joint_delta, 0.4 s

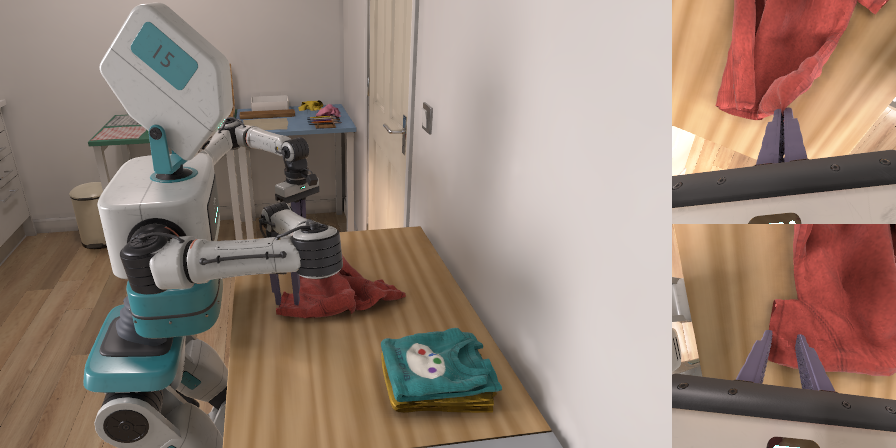R joints 96 14 -101 122 -95 70 30, 298 35 30, 4 17 -98, 98 -21 0, 36. L joints 104 72 -99 127 -84 92 1, 349 299 89, 0 0 -100, -81 -59 0, 3. Torso joints 269. Base. Camera 290 -1136 795, 11 90 -43, 99 -13 -2

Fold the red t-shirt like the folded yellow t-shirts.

R492498491498487495503500 L497513504505498506428497
